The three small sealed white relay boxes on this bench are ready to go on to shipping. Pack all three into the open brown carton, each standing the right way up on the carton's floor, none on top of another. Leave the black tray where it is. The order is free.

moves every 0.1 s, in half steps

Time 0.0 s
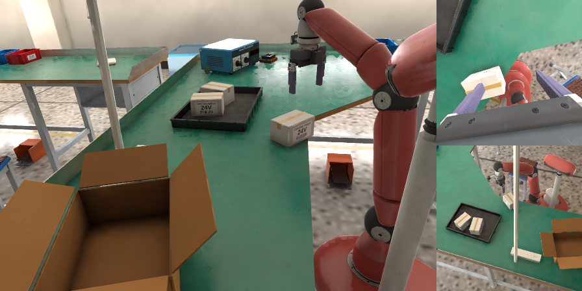C528 R565585497500600500584500554110e603571432

R502498500
R502500500
Re507488493
R504500498e513476489
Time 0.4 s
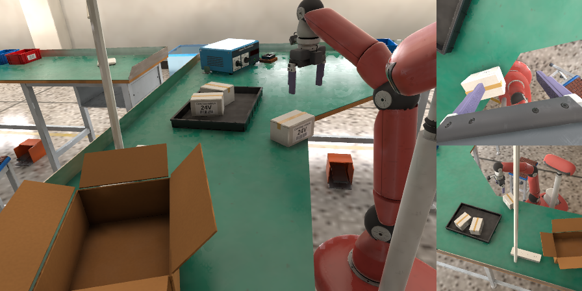C528 R565585497500600500584500554110e603570432

R504498498e513470487
Re511476491
hold
R502498498
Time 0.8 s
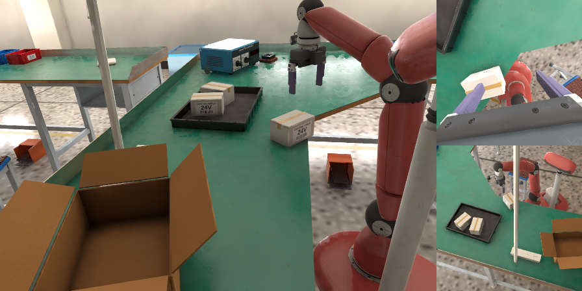C528 R565585497500600500584500554110e605565430

hold
hold
hold
R485500508504494502500
R464502518508488505500
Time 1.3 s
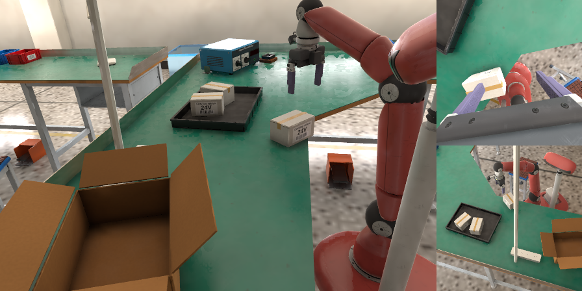C528 R563585498499600502583500556110e605565431

R443504526512480505500
R430504531515476508500
R418504536517472508500
R413506539519470510500
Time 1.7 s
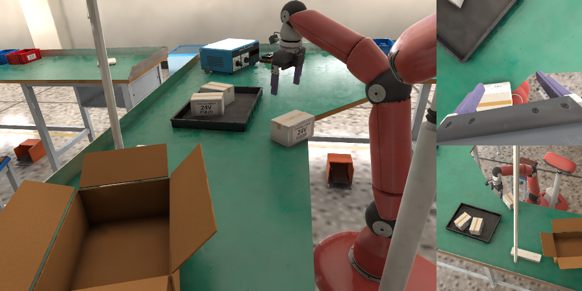C528 R547586505494599512572496570110e599566435

R411506541519470510500
R411504539521470510500
R409504539521470510500
R409506539519470510500
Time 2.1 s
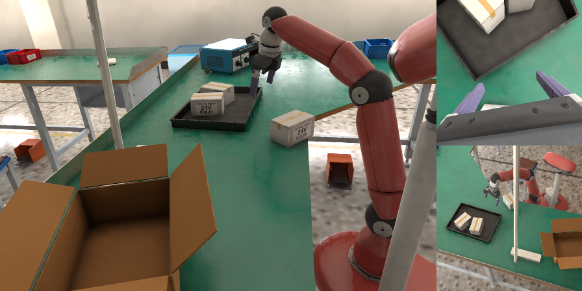C528 R528588513483596523555490583110e591568440

R409506541519470510500
R409506541519470510500
R413506539519470510500
R417510540519472508500
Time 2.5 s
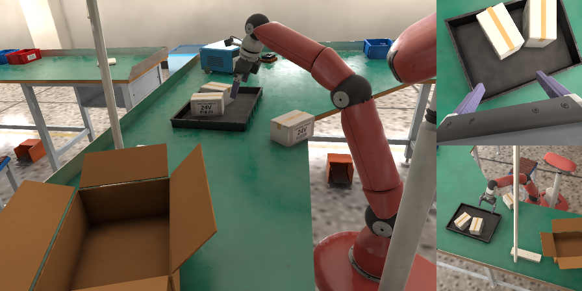C528 R509589522472591530537481591110e582572447

R426512536517476508500
R434514533513480507500
R448514531511484507500
R459514526510486505500
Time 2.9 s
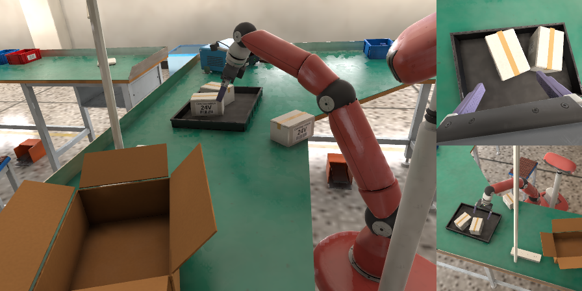C528 R496593529464587534525474593110e574577453

R472512519506490505500
R480508516504492504500
R491504509
hold
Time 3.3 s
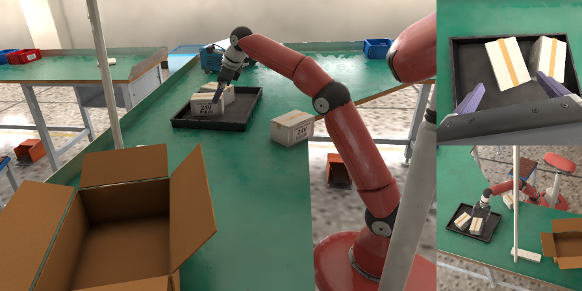C528 R492595532461585534522472594110e572579455

hold
hold
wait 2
R504498498
R506496499
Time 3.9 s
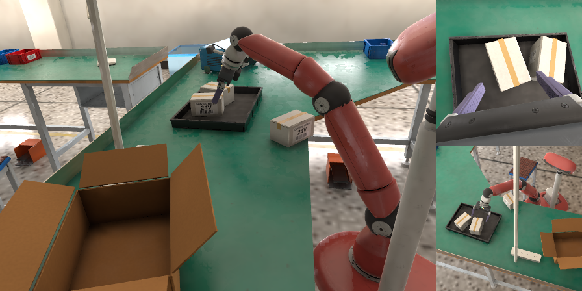C528 R492595532461585534522473594110e572579455

hold
hold
hold
R491516507e486504501
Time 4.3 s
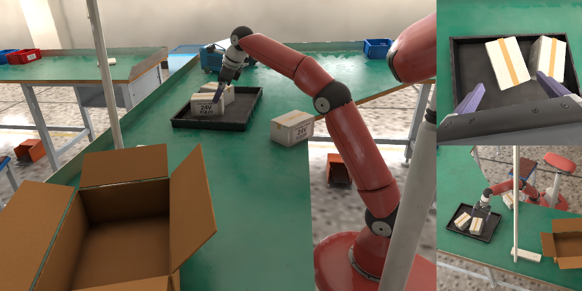C528 R492595532460585534522473594110e573579455

R480534516e479508506
R476546520e481512510
R482542516
R489536513
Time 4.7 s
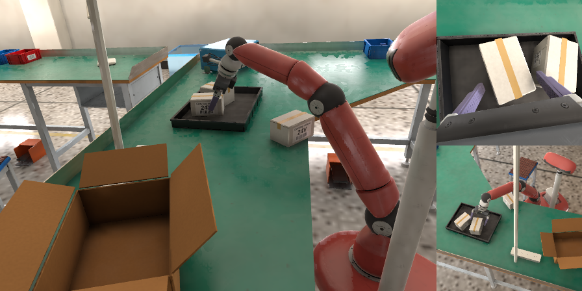C528 R487604535461585534522473594110e569580456

R495528510
R500516504
hold
hold
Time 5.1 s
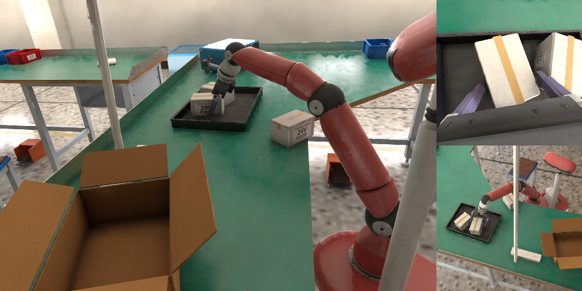C528 R487607536461585534522473594110e569580456

R502498500500500500460
R502498500500500500460
R502498500500500500460
R502498498500500500470
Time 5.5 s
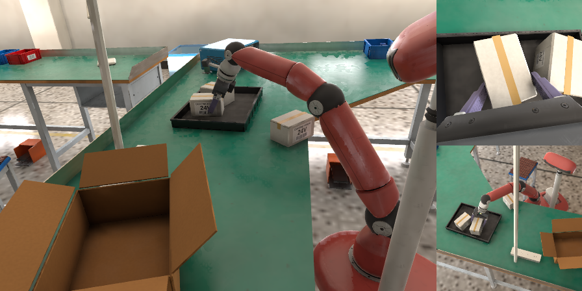C528 R487607536461585534522473594090e569581457

hold
hold
R517500488502502500500
R533500473502506500500
R544500464500506498500
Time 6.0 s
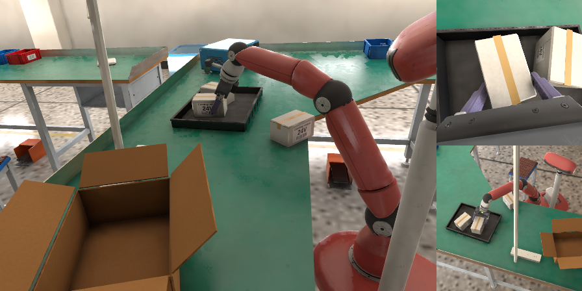C528 R491606533461585535524472593089e572577453

R542502466500506498500
R542504468500506498500
R542504466500506498500
R544504466500504498500
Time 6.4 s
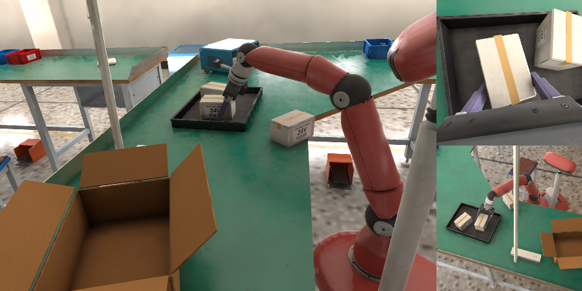C528 R498606526462585537528473592088e580572445

R544504466500504498500
R544504466500506498500
R540504468500506498516
R528504479
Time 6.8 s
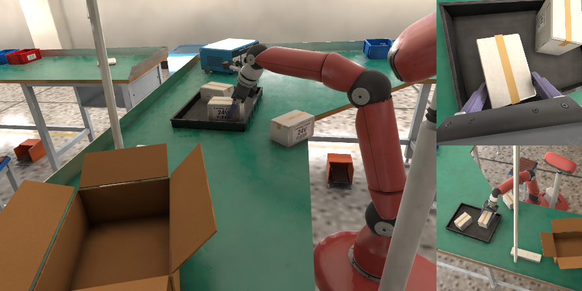C528 R506607520464585538532473591097e589568438

hold
hold
R502496500498500498500
R500494498487498491500
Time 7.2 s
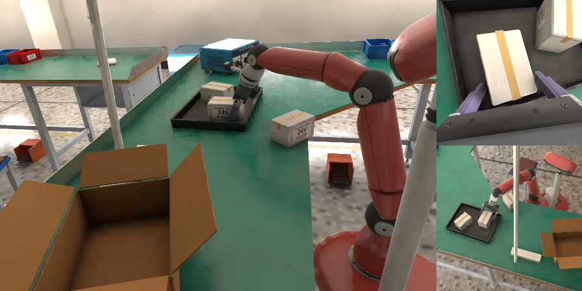C528 R507607519465586537531473591104e590568437

R500494498475496485500
R498496500470494481500
R500492498468494481500
R500492496468494481500
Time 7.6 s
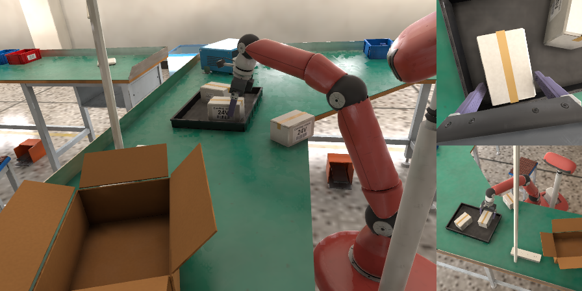C528 R506606519477596516525490596104e579573447

R500492496470494483500
R500496498481496488500
hold
R504496496498500500500
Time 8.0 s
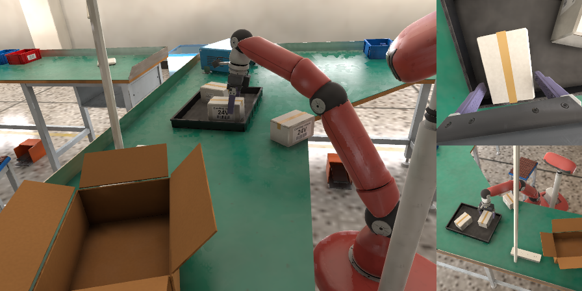C528 R506605519483598504522499597104e571580457

hold
hold
hold
hold
R498498504500502500500
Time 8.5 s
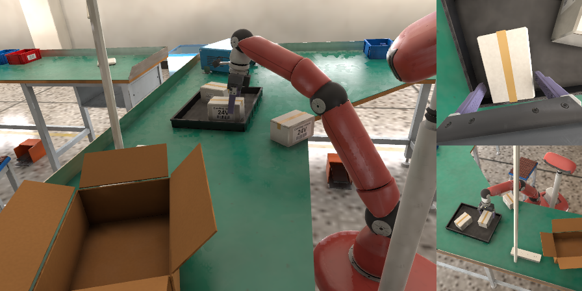C528 R506605519483598504523500597104e571580457

R493500507500506500500
R493500507500506500500
R495498506500506502500
hold
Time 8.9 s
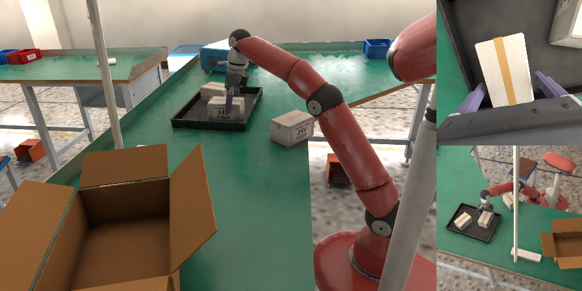C528 R504605520483598504527500596104e569582459

hold
hold
R502498498502500500460
R502498498502500500460
R502498498500500500460
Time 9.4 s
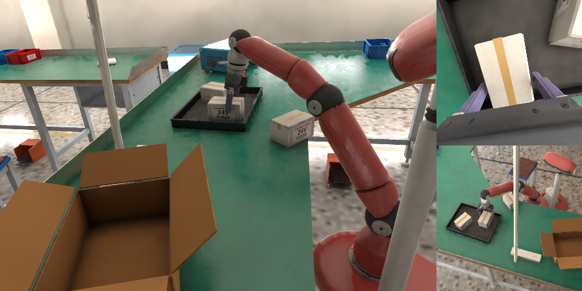C528 R504605520483598505527500596088e569581459

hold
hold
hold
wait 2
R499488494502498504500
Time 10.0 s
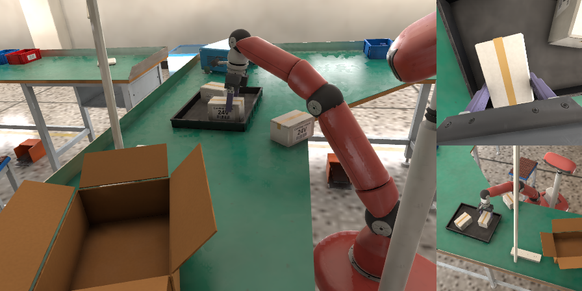C528 R504605520483598505527500596079e569582459

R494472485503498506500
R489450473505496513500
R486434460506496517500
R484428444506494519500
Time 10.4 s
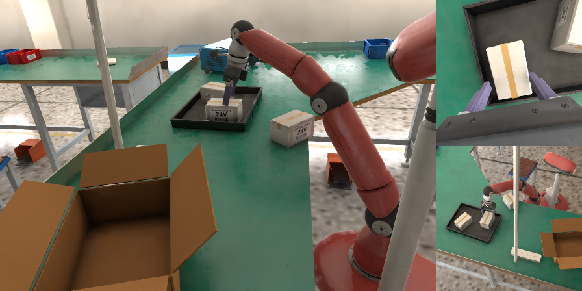C528 R501595514474596508524499597081e571579456

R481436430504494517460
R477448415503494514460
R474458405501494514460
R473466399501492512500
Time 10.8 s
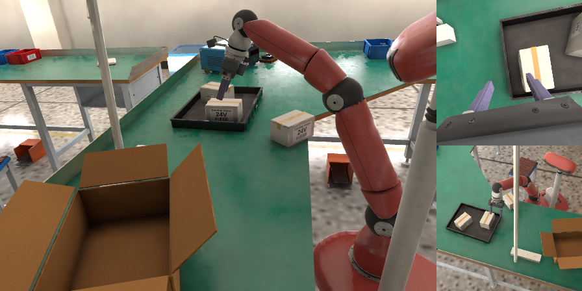C528 R495585496464593508520499598063e576574446

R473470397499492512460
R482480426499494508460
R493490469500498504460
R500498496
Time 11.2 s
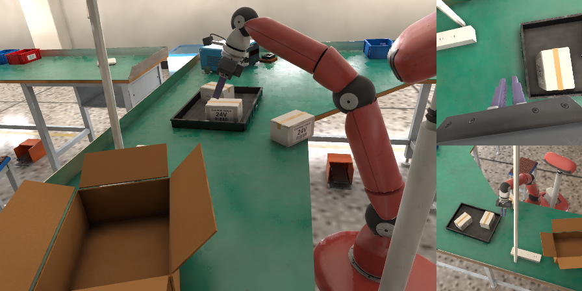C528 R492582484459591507517500599005e580570439

hold
hold
R514502522500502496540
R523508549501504492540
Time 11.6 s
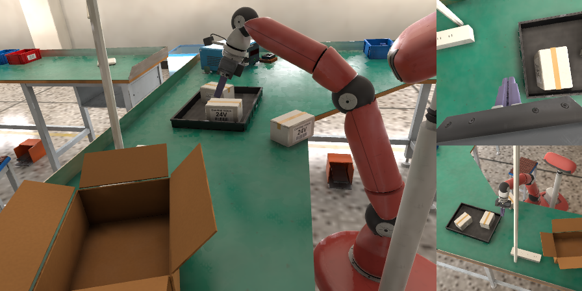C528 R493582487461592507518500598009e580571440

R532516574501506490540
R539518585501508488540
R541520587501508486540
R534522580501508488540
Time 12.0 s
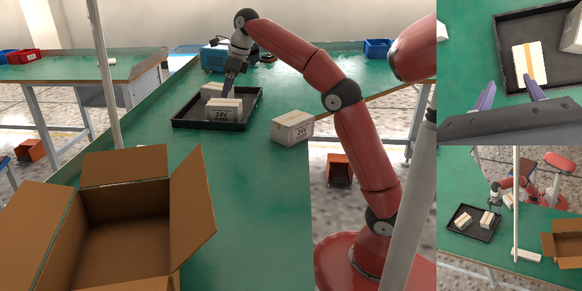C528 R500586504470595510523497597066e576574448

R527522567501506490540
R522518555501504490537
R518516540499504492500
R511514529
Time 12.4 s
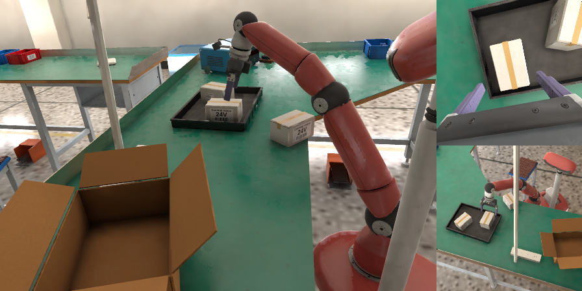C528 R504591514476597510526496597110e572579455

R508506515500502498500
hold
hold
hold
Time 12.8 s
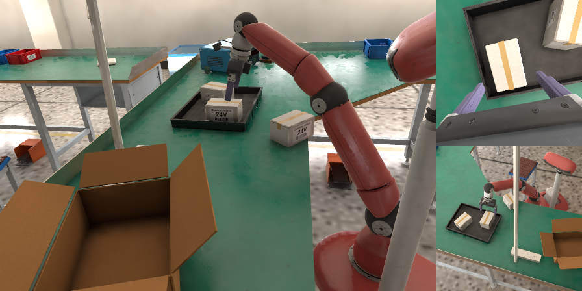C528 R505591516477597510526496596110e571580457

R498520500496500498500
R494542499494500495500
R492554501493500493500
R494550499495500493500
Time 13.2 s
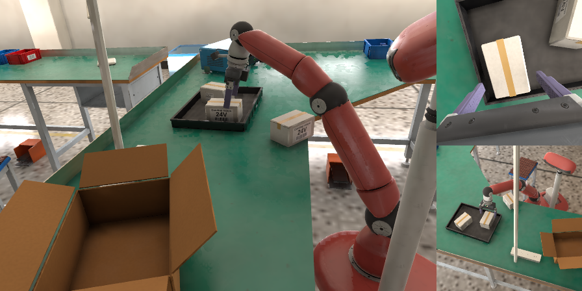C528 R503599516480598507526499597110e571580456

R496542502495500493500
R498530500496500496500
R500516500
hold
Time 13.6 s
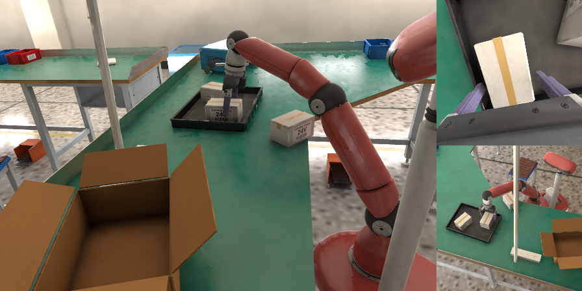C528 R502605516483598505526500597110e570580456

R502498500500500500500
R502498500500500500460
R502498500500500500460
R504498498500500500460
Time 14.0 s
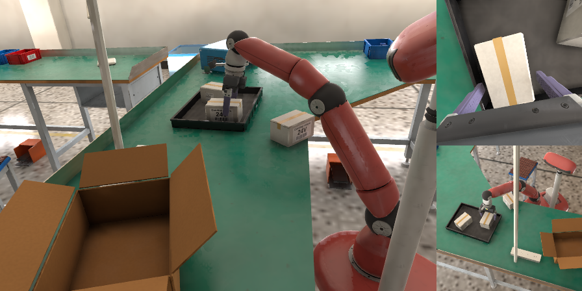C528 R502605516483598505526500597110e570580457

hold
hold
R502498500500500500461
hold
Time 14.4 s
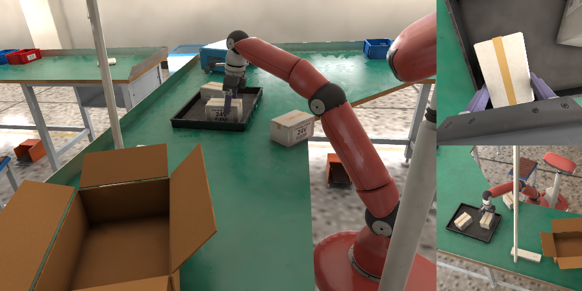C528 R502605516483598505526500597079e570580457

hold
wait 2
R500484498502500504500
R497468494503498508500
R495446487507498513500
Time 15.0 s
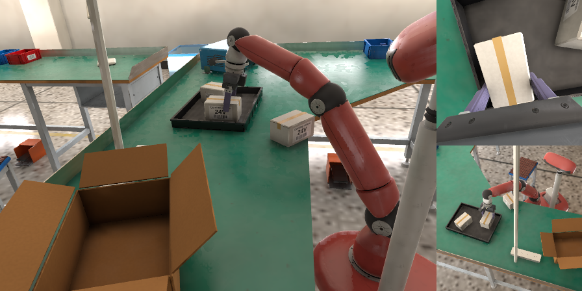C528 R501602515480598506525499597079e570580456

R494432477508496515500
R492428461508496517500
R490436443504494517500
R482448422502494516500
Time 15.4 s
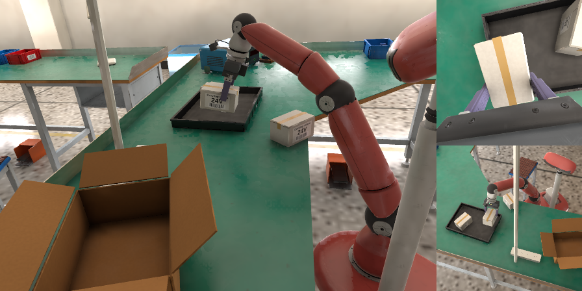C528 R499589506469595509522498597079e574576452

R476456407501492514500
R473462399501492514500
R471468396501492514500
R471470394499492512500
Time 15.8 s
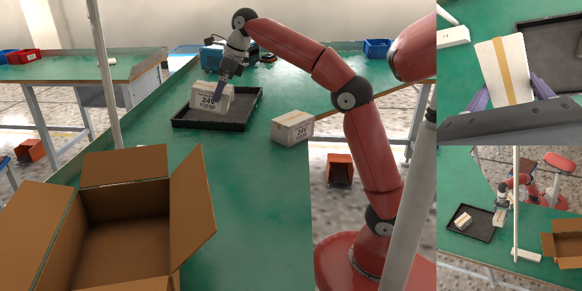C528 R492582485460591508517499599079e580571441

R471472396499494510500
R471474396499494512500
R471476394499492512500
R473474395499492512500
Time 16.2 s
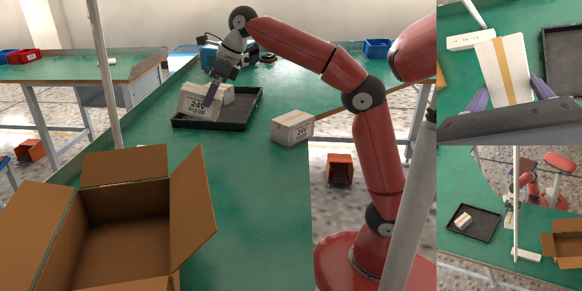C528 R486577464453588505512501599079e584569433

R471476396497492512500
R471474394497492512500
R471476396499492510500
R469476394499492510500
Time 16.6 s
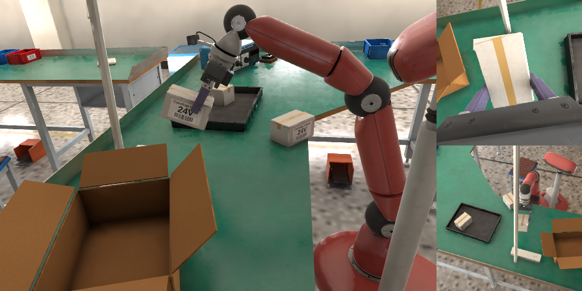C528 R479573442447585501507502600079e584568429

R469476394499492512500
R471476394499492512500
R473476393499492512500
R473480395497492512500
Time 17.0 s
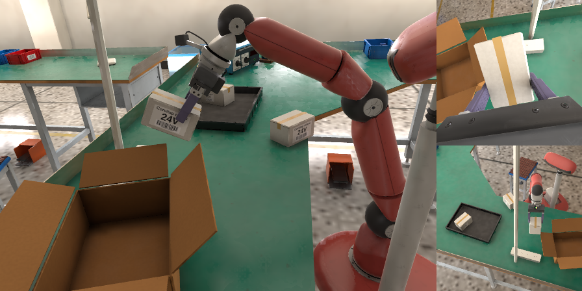C528 R472569420441581498501504600079e581569424

R473482393497492510500
R475486393499492510500
R475494391499492510500
R479502395499492508500
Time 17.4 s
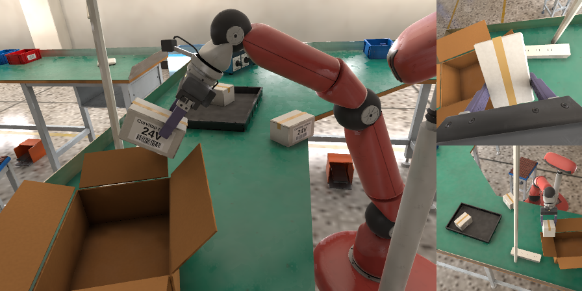C528 R466567398436577494495505600079e575571419

R482510402499492506500
R483516414500492504500
R485520432500494502500
R489522453500496500500
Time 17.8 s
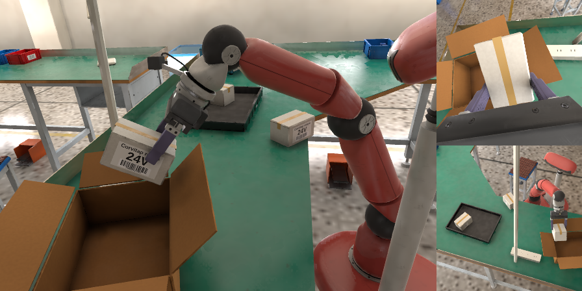C528 R462572381436576491491504599079e569574413

R493518469502496500500
R497510486
hold
R502496500
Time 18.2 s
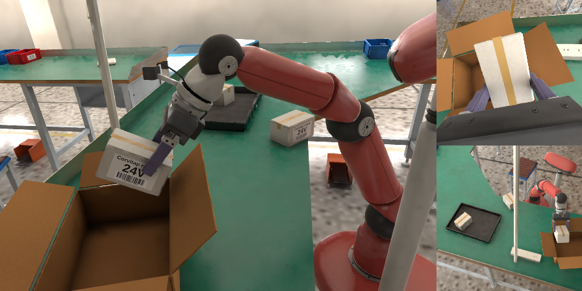C528 R461574378436576491489503599079e568575411

hold
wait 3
R504496502
hold
R502496502
